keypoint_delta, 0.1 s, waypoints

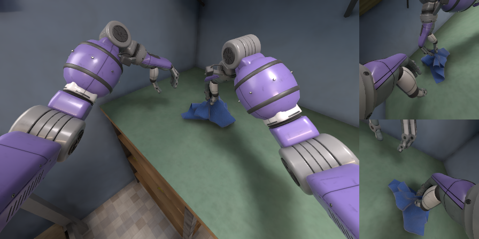R 123 319 457, 7 99 -10, -26 11 96, 0, tips 16 42 122, 21 57 125, 4 57 125, -12 52 122. L -49 274 489, 16 99 7, -91 17 -39, 44, tips 15 -18 124, 21 -76 125, 4 -76 125, -12 -77 121. Base. Head 5 42. Camera 411, 0 67 74, 100 0 0

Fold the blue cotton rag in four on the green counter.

R502500496498501498496501507t501510496i500493498m500497498r500500500 L510505500496500499503499505t500500500i500500500m500500500r500501500 B500500500 E501500
